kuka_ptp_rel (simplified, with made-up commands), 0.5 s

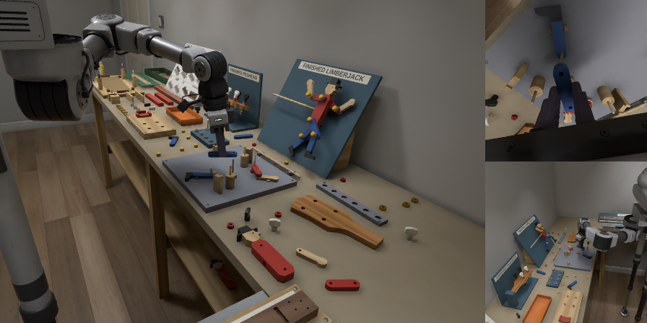R joints -58 105 88 135 85 75 -47, 599 -84 100, 13 -8 -99, 52 85 0, 18. Torso joints 636. Base. Camera 122 -712 440, 60 68 -43, 77 -64 5

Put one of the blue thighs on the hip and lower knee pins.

PTP_REL {A1 0.60, A2 -1.48, A3 4.09, A4 0.54, A5 4.14, A6 -1.76, A7 -1.06}
GRIP(0.0)
